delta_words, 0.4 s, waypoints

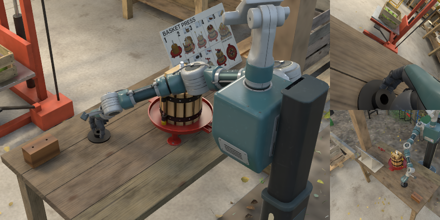R -268 1237 1524, -1 100 0, -54 -1 84, 33, tips 15 23 124, 24 70 125, 6 71 125, -9 40 61, -21 39 55. Base. Camera 1258, 0 59 80, 100 0 0

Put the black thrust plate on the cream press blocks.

R right 2 up 10 close 14t501518496i499490498m500492498r500501497l500501498 B500500500
